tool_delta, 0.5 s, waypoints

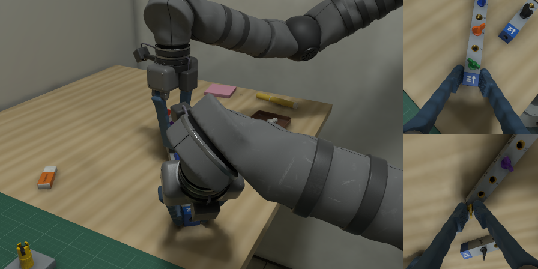R -50 363 683, 0 100 0, 56 0 83, 10. L -12 387 487, -11 81 57, 98 0 19, 24. Camera 1207, 1 46 89, 100 -1 0

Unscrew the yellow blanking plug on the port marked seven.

R500501500500500521519 L500500500500500500476
